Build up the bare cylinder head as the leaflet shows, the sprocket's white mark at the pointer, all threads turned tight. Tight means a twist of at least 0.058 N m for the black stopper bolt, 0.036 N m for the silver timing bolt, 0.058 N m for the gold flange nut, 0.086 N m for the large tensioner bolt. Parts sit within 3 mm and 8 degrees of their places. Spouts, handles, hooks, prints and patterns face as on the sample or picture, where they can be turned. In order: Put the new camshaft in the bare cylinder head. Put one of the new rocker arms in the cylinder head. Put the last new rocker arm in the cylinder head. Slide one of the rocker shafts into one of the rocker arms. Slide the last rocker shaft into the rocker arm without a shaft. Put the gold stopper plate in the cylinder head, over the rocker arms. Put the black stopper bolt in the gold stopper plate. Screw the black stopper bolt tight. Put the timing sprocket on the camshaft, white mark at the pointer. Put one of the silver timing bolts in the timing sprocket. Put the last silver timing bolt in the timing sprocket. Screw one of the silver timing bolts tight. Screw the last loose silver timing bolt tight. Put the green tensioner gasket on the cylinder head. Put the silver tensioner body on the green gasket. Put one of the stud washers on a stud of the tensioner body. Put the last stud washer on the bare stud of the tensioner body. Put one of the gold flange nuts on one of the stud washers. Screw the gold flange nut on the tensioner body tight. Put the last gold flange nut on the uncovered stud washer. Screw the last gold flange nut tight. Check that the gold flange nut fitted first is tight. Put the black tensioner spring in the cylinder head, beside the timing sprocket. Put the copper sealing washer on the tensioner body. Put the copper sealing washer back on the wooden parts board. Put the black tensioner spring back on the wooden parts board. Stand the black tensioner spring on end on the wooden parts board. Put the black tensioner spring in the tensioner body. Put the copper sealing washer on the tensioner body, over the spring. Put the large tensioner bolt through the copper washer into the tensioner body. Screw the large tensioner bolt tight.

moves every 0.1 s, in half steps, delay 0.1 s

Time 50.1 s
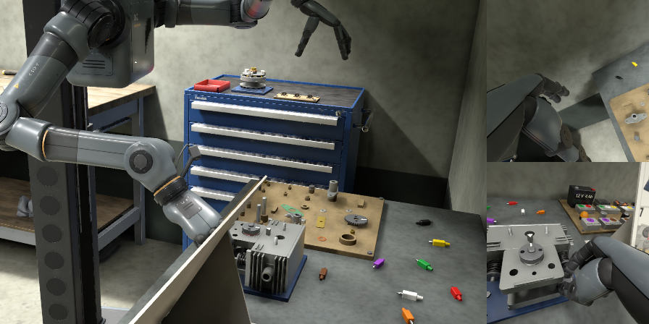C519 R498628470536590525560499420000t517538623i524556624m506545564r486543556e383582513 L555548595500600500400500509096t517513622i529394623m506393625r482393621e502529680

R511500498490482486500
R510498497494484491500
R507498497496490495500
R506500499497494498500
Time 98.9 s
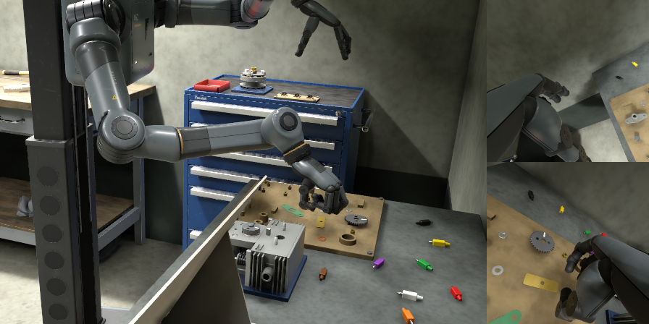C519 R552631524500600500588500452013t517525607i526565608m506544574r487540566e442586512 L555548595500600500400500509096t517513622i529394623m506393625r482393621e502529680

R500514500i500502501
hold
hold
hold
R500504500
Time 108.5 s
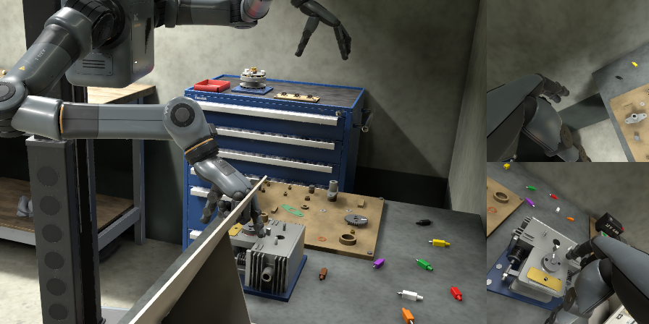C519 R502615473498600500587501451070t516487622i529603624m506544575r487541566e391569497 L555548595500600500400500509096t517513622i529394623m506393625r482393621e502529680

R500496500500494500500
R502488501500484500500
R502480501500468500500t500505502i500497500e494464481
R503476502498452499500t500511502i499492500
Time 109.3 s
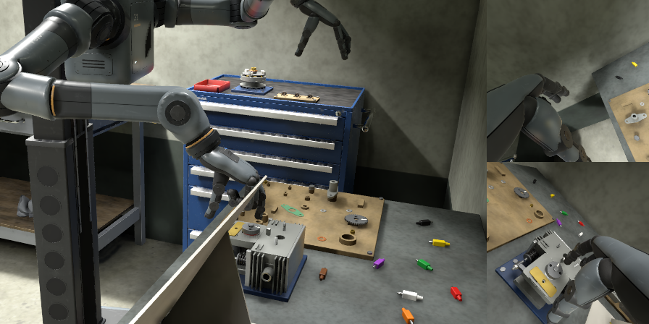C519 R504609474500600499600500499049t517501626i527590625m506544575r487541566e391558491 L555548595500600500400500509096t517513622i529394623m506393625r482393621e502529680

R524490512501440498500t500504498i499487500
R525498513501440498500t500507499i499495500
R524506512503438500500t500509499i500496500
R520512509503440500500t500510500
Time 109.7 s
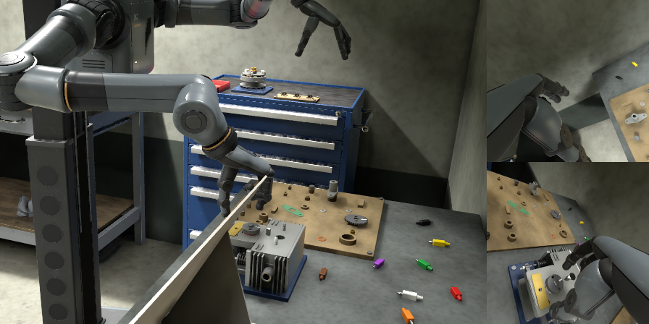C519 R509607477501600500590499543037t517508624i526578625m506544575r487541566e401554487 L555548595500600500400500509096t517513622i529394623m506393625r482393621e502529680

R517520507501440498500t500501500i499495499m500500499
R511526505501442498500t500499500i500499500m500499500
R505528503500452500500t500503500
R502528501500470500500t500503500i500498500
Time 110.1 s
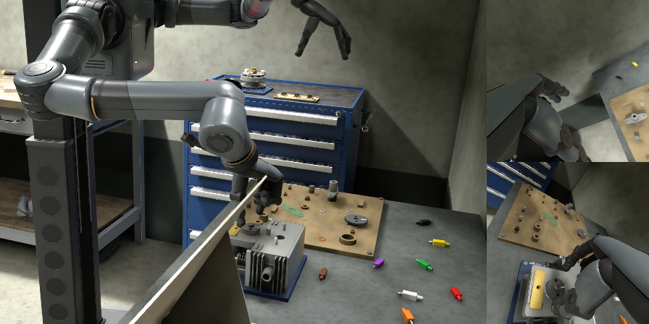C519 R512612478502600502564497577031t517512624i526575625m506544575r487541566e415557486 L555548595500600500400500509096t517513622i529394623m506393625r482393621e502529680

R500524500500484500500t500502500i500501500
R500518500t500502500i500499500m500501500
R500510500t500506499i499495499m500500498r500500498
R499506502t500505500i500496500m500501500r500500501
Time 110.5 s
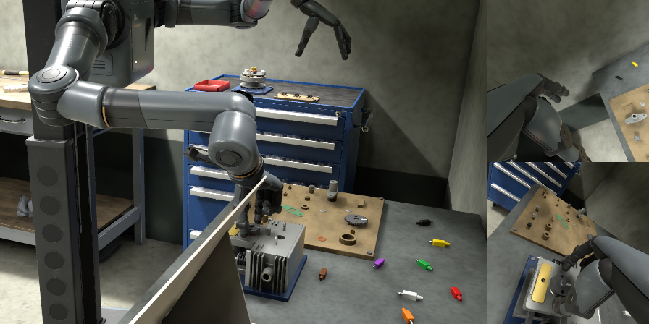C519 R513616478501600502555497583027t517515624i526575625m506544575r487541566e420560487 L555548595500600500400500509096t517513622i529394623m506393625r482393621e502529680

Rt500505500i500496500m500500501r500500501
Ri500497501m500500501
R500500500t500499500i499496500
Ri499496500
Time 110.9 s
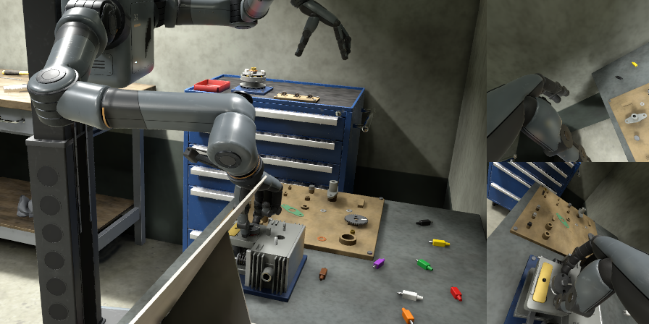C519 R512617478501600502556498583020t517519623i526569625m506544575r487541567e420560487 L555548595500600500400500509096t517513622i529394623m506393625r482393621e502529680

Ri499495500
Rt501503500i500498500
Rt501508499i500495498m500500497r500500497
Rt501505500i500497499
R498500499500502500500t500505500i500495499m500500497r500500497
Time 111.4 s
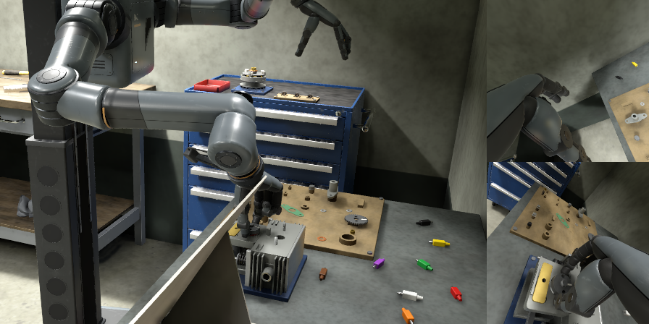C519 R512617478501600502556498583019t517520623i525567625m506544573r487541565e420560487 L555548595500600500400500509096t517513622i529394623m506393625r482393621e502529680

R500500500500506500500m500500497r500500497
R500500500500512500500m500500497r500500497
R500500500500518500500t501505499m500500497
R498500499500520500500r500501498
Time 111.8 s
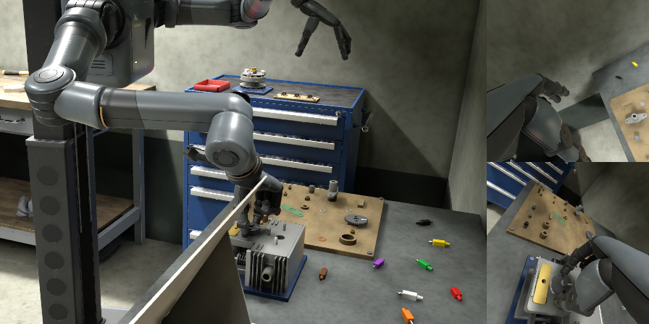C519 R512617478501600502561498579019t516520624i525567625m506544569r487541562e419560487 L555548596500600500400500509096t517513622i529394623m506393625r482393621e502529680

R498500499501516498500
R500500500500510500500t501502500i500497499
R500500500500504500500t500500501i500499500m500500501r500499501
Rt500499500i500501500
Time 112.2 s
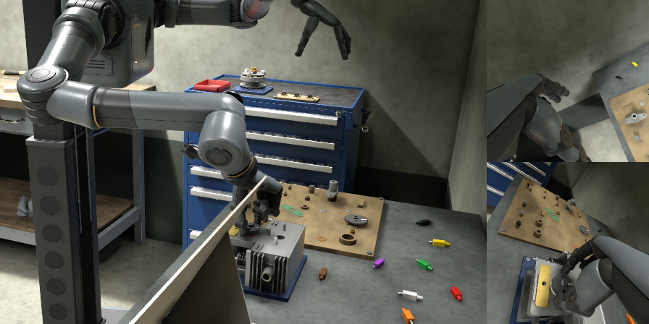C519 R512617478501600502569498573019t516520624i525567625m506544568r487542560e415560487 L555548595500600500400500509096t517513622i529394623m506393625r482393621e502529680

Rt500498500i500502500
Rt500497500i500502500
Rt500497500i500502500
Rt500495500i501506500m500500502r500500502
Rt500495500m500500504r500500504
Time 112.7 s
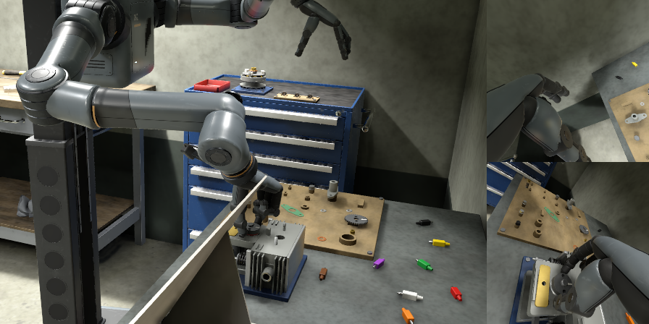C519 R512617478502600502569497573023t516517624i526570625m506544569r487540561e415560487 L555548595500600500400500509096t517513622i529394623m506393625r482393621e502529680

Rm500500504r500500504
Rt501498500m500500503r500500503
R500496500m500500502r500500502
R500486500
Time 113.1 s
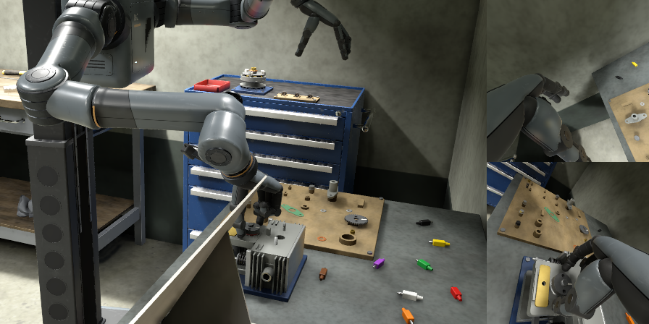C519 R512617478502600502569497573029t517513624i526575625m506544574r487540566e415560487 L555548595500600500400500509096t517513622i529394623m506393625r482393621e502529680

R500476500t500502500m500500501
R500472500t500504500
R500480500
R500490500
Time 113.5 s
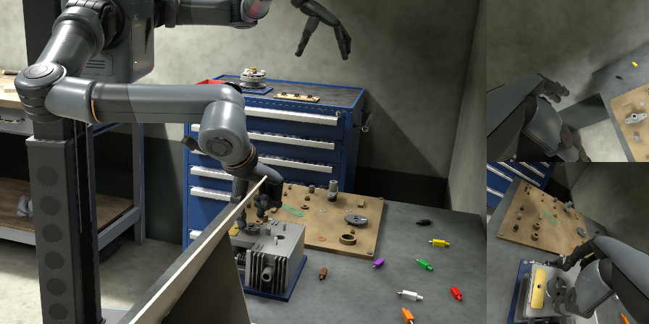C519 R512612478502600502569497573027t517516624i526575625m506544575r487540566e415558487 L555548595500600500400500509096t517513622i529394623m506393625r482393621e502529680

hold
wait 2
Ri500501500
Rt500493501i501509501
Rt500483501i502520501
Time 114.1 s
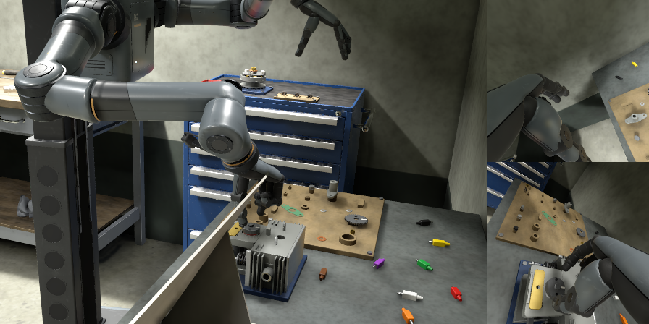C519 R512611478502600502569497573027t517517624i526576625m506544575r487540566e415558487 L555548595500600500400500509096t517513622i529394623m506393625r482393621e502529680

Rt500475499i502522500
Rt500478497i502520497
hold
hold
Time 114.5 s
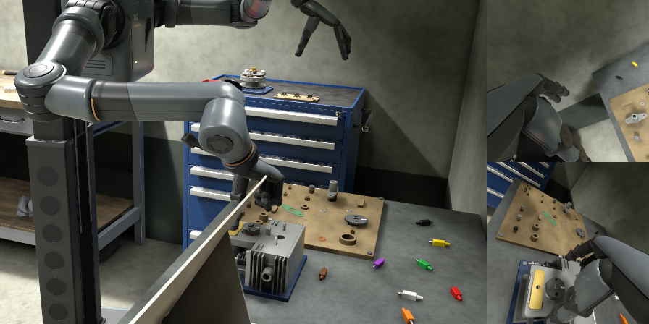C519 R512611478502600502569497573066t517491623i529603625m506544575r487540566e415558487 L555548595500600500400500509096t517513622i529394623m506393625r482393621e502529680

hold
hold
Rt500499500
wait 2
R499492504
R497484510500502500500t500504502i500497501
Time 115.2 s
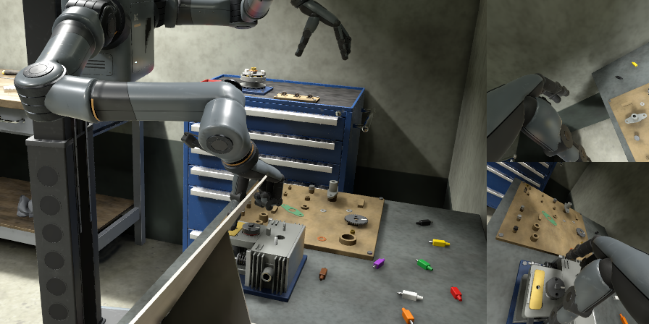C519 R512611478502600502569497573070t517487622i529604624m506544575r487540566e415558487 L555548595500600500400500509096t517513622i529394623m506393625r482393621e502529680

R494480530498504499500t500510502i499492501
R489480551497506498500t500512501i499489500
R485486573495508497500t500511500i499490499
R484496589492510497500t500510496
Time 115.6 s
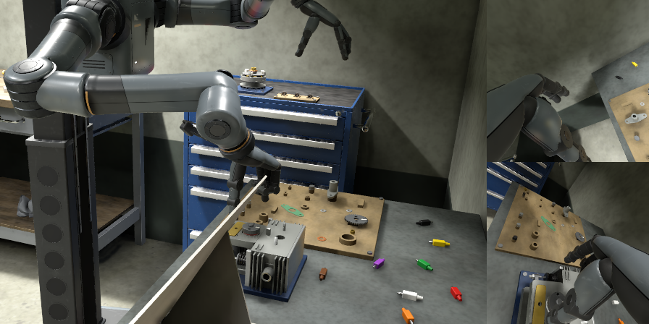C519 R511607486503600500571498570053t517498624i528592626m506544575r487540566e410557486 L555548595500600500400500509096t517513622i529394623m506393625r482393621e502529680

R483508593492512497500t500511489i500493492e456488503
R484516592495512497500t500512485i499489485
R483526591495510497500t500510488i499489486
R483536586495510497500t500510494i499491492
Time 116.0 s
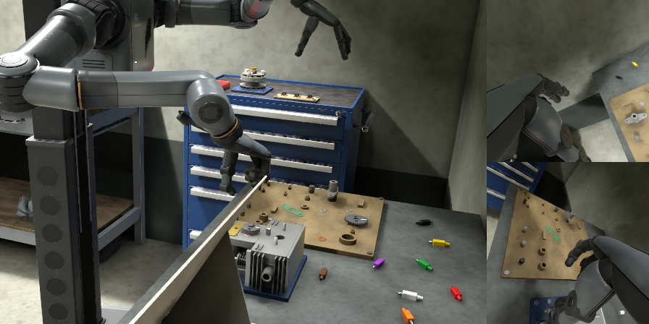C519 R508609505505600494577500564031t517514611i527579614m506544575r487540566e401555487 L555548596500600500400500509096t517513622i529394623m506393625r482393621e502529680

R486550576495512497500t500510498i499490497
R488562565495512497500t500512499i499490499
R493566549495510497500t500509500i499489500
R495566531495508497500i499495500
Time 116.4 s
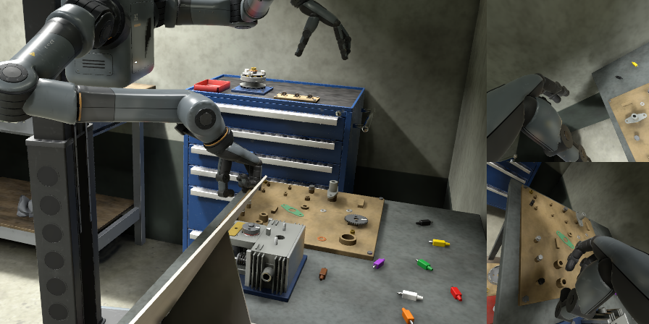C519 R505621520506599490582501557012t517526607i526567609m506544575r487540566e398559490 L555548595500600500400500509096t517513622i529394623m506393625r482393621e502529680

R498550513t500503500i500496500
R499528504498502499500t500494499i500498499
R500512500t500498499i499494498m500500498r500500498
Rt500501500i500499500m500500501r500500501
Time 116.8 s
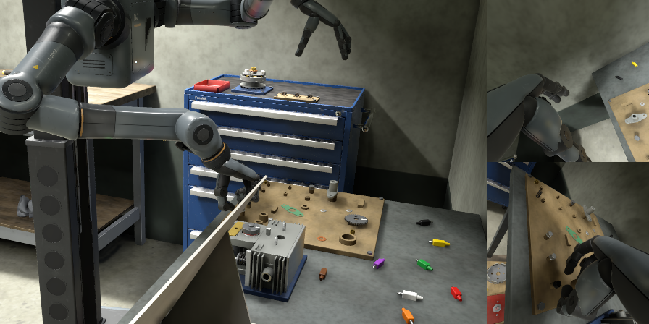C519 R505630523507599488584501554009t517527607i525562608m506544575r487540566e397567494 L555548595500600500400500509096t517513622i529394623m506393625r482393621e502529680

Rm500500501r500500501
Rm500500501r500500501
R498500499t500502499i500497499m500500499r500500499
R498504499500502500500t500499500i500499500m500500499r500500499
R498508499500506500500t500501500i500501500m500501500r500500501
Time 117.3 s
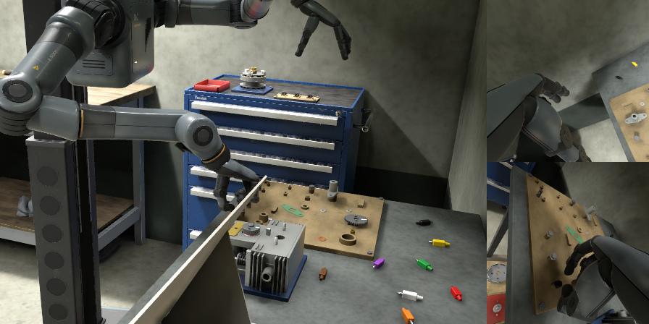C519 R505630523507599488584501554005t517530607i525560608m506544575r487540567e397567494 L555548595500600500400500509096t517513622i529394623m506393625r482393621e502529680

R498514499500506500500i500502501m500500501r500500501
R499520502500506500500
R500516500
R500510500
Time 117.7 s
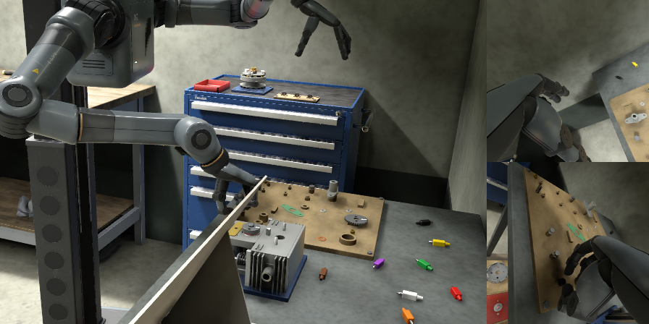C519 R504633523506599487586501551005t517531607i525561609m506544575r487540567e396569496 L555548595500600500400500509096t517513622i529394623m506393625r482393621e502529680

R500504500
hold
hold
Rt500505500i500495500
hold
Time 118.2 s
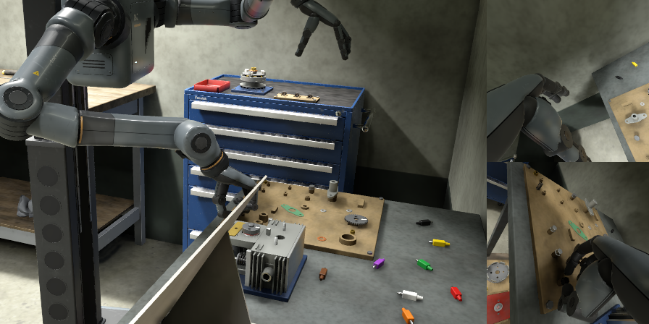C519 R504634523506599487586501551005t517531607i525561609m506544575r487540567e396570496 L555548595500600500400500509096t517513622i529394623m506393625r482393621e502529680

Ri500495500
Rt500503500i500495500
Rt500498500i500499499
Rt500501499i500497498m500500498r500500499
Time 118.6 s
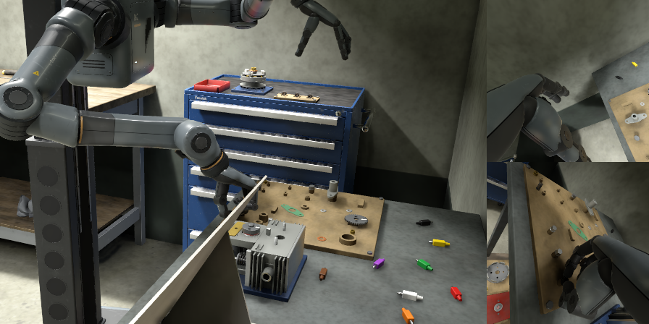C519 R504634523506599487586501551000t517535608i525556610m506544575r487540567e396570496 L555548595500600500400500509096t517513622i529394623m506393625r482393621e502529680

Rt501504498i500496497m500500497r500500497
Rt501505497i500495497m500500497
R500498500m500500497r500500497
R500496500t501506497i500494497m500500497r500500497
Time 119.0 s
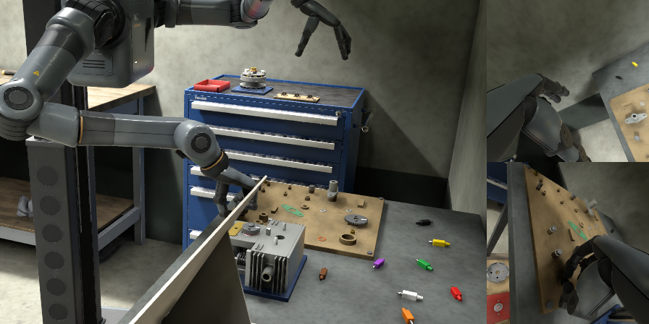C519 R504634523506599487586501551000t517535608i525555609m506544573r487540565e396570496 L555548595500600500400500509096t517513622i529394623m506393625r482393621e502529680

R500488500m500500497r500500497
R499480502m500500497r500500497
R499476502
R500480500m500500497r500500497
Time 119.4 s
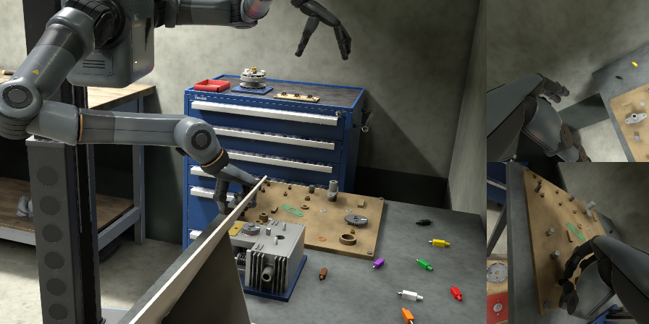C519 R504632523506599487586501551000t517534607i525555609m506544569r487540561e396569496 L555548595500600500400500509096t517513622i529394623m506393625r482393621e502529680

R500486500
R500494500m500500497r500501498
R500498500
hold
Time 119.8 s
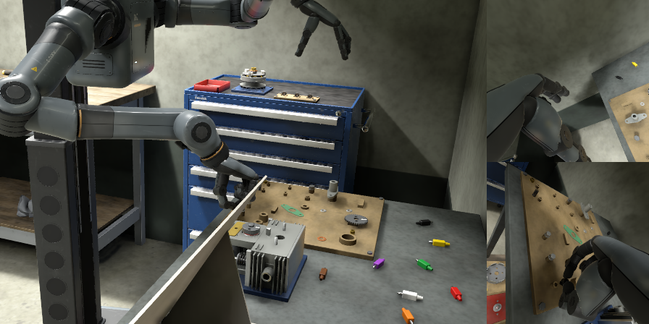C519 R504629523506599487586501551000t517534607i525555609m506544566r487541558e396568495 L555548595500600500400500509096t517513622i529394623m506393625r482393621e502529680

Rm500501498r500501499
R500494500500498500500
R500484497500494500500
R499468487499484502500
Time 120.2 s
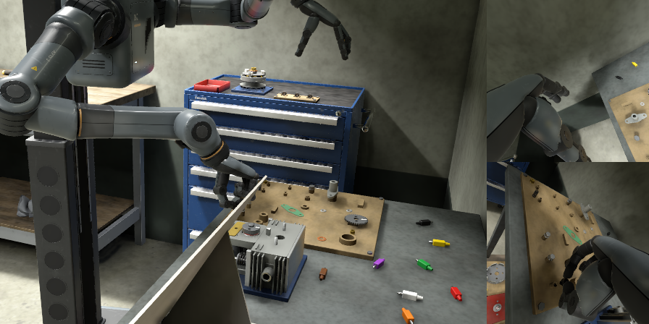C519 R504628523506599487586501552000t517534607i525555609m506545563r487542557e396567494 L555548595500600500400500509096t517513622i529394623m506393625r482393621e502529680

R500448473499472502500e513436465
R501438454499460502500e517422463
R502442435499452502500e519430469
R502452421499450502500e524454480
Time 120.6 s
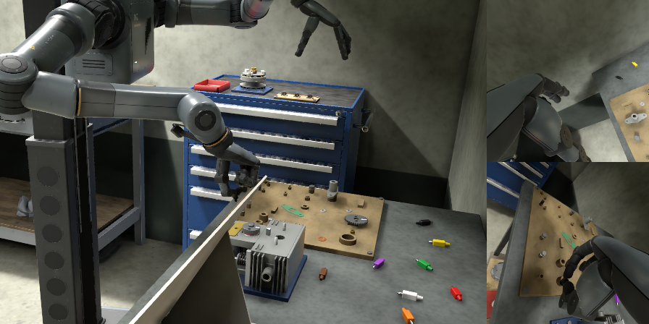C519 R504617516508599488571502570000t517534607i525555609m506545563r487542557e398556488 L555548595500600500400500509096t517513622i529394623m506393625r482393621e502529680

R503464409499450502500
R502478404499450502500
R503486399499448502500
R501498408499450502500
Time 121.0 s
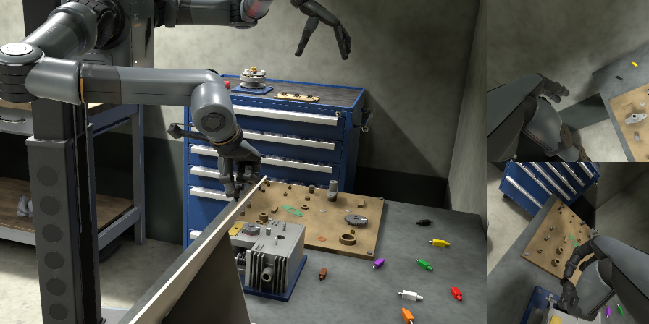C519 R505610497512599491541503591000t517534607i525555609m506545563r487542557e404550485 L555548595500600500400500509096t517513622i529394623m506393625r482393621e502529680

R502512421499456502500
R500520444498468503500
R499518470498482503500
R498514489499492502500
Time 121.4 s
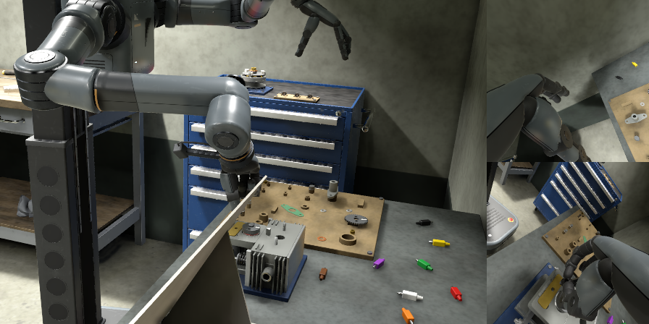C519 R505613482513599494514504599000t517534607i525555609m506545563r487542557e415552485 L555548595500600500400500509096t517513622i529394623m506393625r482393621e502529680

hold
hold
hold
hold
R501504498498500499500
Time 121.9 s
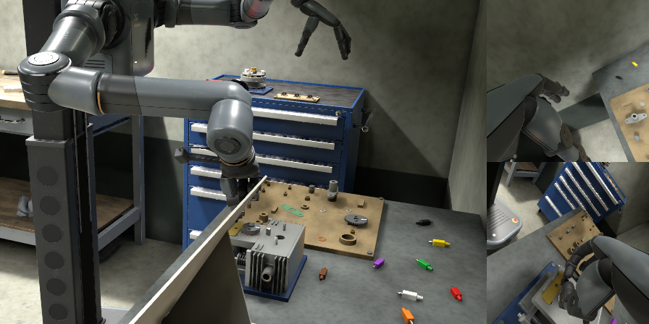C519 R505614481513599495511504599000t517534607i525555609m506545563r487542557e417553485 L555548595500600500400500509096t517513622i529394623m506393625r482393621e502529680

R501506498497500498500
R500510500496500499500
R500512500
R500510500
